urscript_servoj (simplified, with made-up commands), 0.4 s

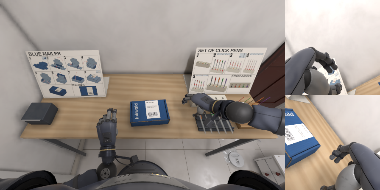R joints 70 82 -103 133 23 -32 56, 415 -240 147, 15 9 -98, 86 48 18, 62, tips 15 8 125, 24 86 125, 6 85 125, -10 40 66, -21 39 60. L joints -16 35 -56 125 83 68 -83, 366 132 164, 88 8 -47, -47 -4 -88, 31, tips 15 -24 124, 24 -70 125, 6 -70 125, -10 -40 66, -21 -39 59. Torso joints 769. Base. Head 0 54. Camera 123 0 670, 58 0 -81, 0 -100 0
right: servoj([1.2196, 1.4247, -1.8020, 2.3248, 0.4009, -0.5546, 0.9824])
right: rq_move(90)
right: set_thumb([0.015, 0.008, 0.125])
right: set_index([0.024, 0.086, 0.125])
right: set_middle([0.006, 0.085, 0.125])
right: set_ring([-0.010, 0.040, 0.066])
right: set_little([-0.021, 0.039, 0.060])
left: servoj([-0.2864, 0.6173, -0.9811, 2.1898, 1.4539, 1.1920, -1.4559])
left: rq_move(174)
left: set_thumb([0.015, -0.024, 0.124])
left: set_index([0.024, -0.070, 0.125])
left: set_middle([0.006, -0.070, 0.125])
left: set_ring([-0.010, -0.040, 0.066])
left: set_little([-0.021, -0.039, 0.059])
set_torso([0.769])
set_base([0.000, 0.000, 0.0000])
set_head([-0.0017, 0.9484])

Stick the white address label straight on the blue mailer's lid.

halt
